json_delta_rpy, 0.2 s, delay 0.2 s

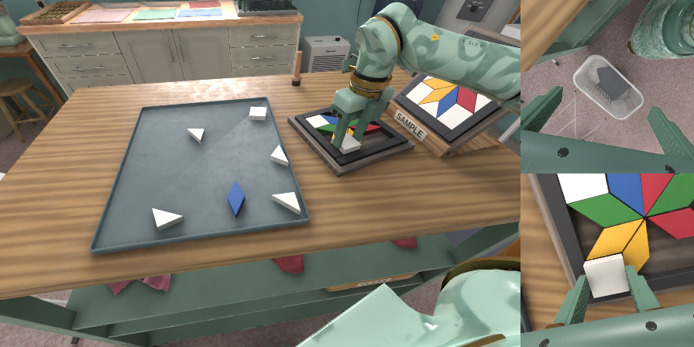R 422 -407 983, 0 0 -100, -7 -100 0, 46. L 300 317 1082, 1 0 -100, -97 -26 -1, 110. Base. Head -28 48. Camera 161 -37 1310, 59 -32 -74, -47 -88 0

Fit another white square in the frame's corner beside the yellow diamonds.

{"right": {"position": {"x": 0.6, "y": -0.6, "z": -3.6}, "grip": 0.39}}
